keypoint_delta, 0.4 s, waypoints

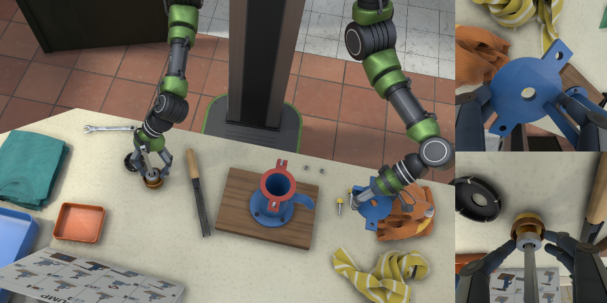R -215 1219 561, 1 89 -45, 100 -2 -2, 43, tips 0 -32 145, 12 28 146, -12 28 146. L 388 1116 425, -19 98 -9, -92 -20 -32, 66, tips 0 43 143, 12 -41 145, -12 -39 145. Camera 1277, 1 89 46, 100 -1 0

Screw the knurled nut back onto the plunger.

R472499495562496481539499539t500499500i500497500m500497500 L500498500514504505487498495t500471494i500521498m500514499
